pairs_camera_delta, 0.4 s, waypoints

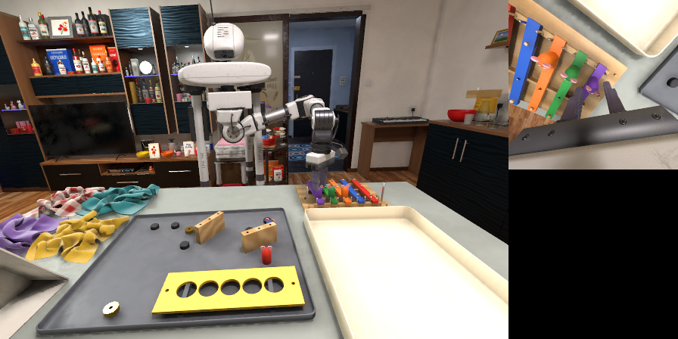R 229 54 805, 4 95 32, -71 25 -65, 37. Base. Camera 411, -4 -94 -33

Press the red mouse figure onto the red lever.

position x=-41 y=-21 z=-61 rotation rx=+0.3 ry=+0.3 rz=+0.3 grip=+8 | base forward=-1 left=+0 turn_left=+0.0
